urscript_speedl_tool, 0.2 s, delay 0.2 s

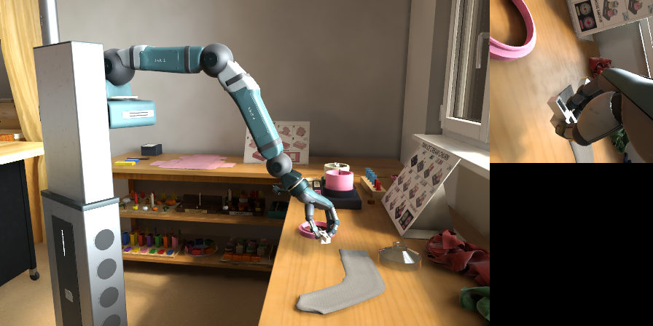R 223 414 1055, 7 92 -39, 98 0 18, 14, tips 15 32 124, 21 62 125, 4 62 125. Base. Camera 1224, 0 19 98, 100 1 0

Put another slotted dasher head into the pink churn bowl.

speedl(in_tool([-0.034, -0.204, -0.102, 0.07, 0.02, 0.12]), a=5)
rq_move(254)
set_thumb([0.000, 0.000, 0.000])
set_index([0.000, 0.000, 0.000])
set_middle([0.000, 0.000, 0.000])
set_base([0.000, 0.000, 0.00])
